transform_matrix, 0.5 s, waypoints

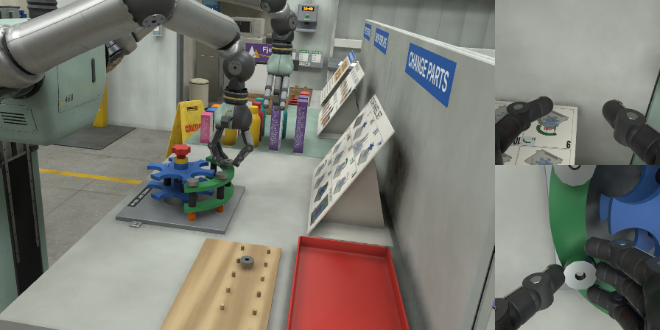R 503 48 119, -5 -2 -100, -100 -3 5, 22, tips 0 -19 144, 23 15 146, 0 21 146, -23 14 146. L 588 327 215, 0 -1 -100, 0 100 -1, 41, tips 0 30 145, 23 -102 129, 0 -28 146, -23 -100 131. Base. Camera 704 -1021 495, -13 93 -34, 98 16 6
right matrix: 0.026 -0.999 -0.046 0.503 -1.000 -0.025 -0.017 0.048 0.016 0.046 -0.999 0.119; gripper: 0.022; thumb: 0.000 -0.019 0.144; index: 0.023 0.015 0.146; middle: 0.000 0.021 0.146; ring: -0.023 0.014 0.146
left matrix: -1.000 -0.003 0.000 0.588 -0.003 1.000 -0.012 0.327 0.000 -0.012 -1.000 0.215; gripper: 0.041; thumb: 0.000 0.030 0.145; index: 0.023 -0.102 0.129; middle: 0.000 -0.028 0.146; ring: -0.023 -0.100 0.131
base: 0.000 0.000 0.000

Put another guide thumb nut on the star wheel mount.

right matrix: -0.870 -0.491 -0.038 0.503 -0.492 0.870 0.031 0.046 0.018 0.046 -0.999 0.118; gripper: 0.008; thumb: 0.000 -0.017 0.144; index: 0.023 0.016 0.146; middle: 0.000 0.016 0.145; ring: -0.023 0.015 0.147
left matrix: -1.000 -0.001 -0.007 0.588 -0.001 1.000 -0.003 0.327 0.007 -0.003 -1.000 0.215; index: 0.023 -0.102 0.130; ring: -0.023 -0.104 0.128
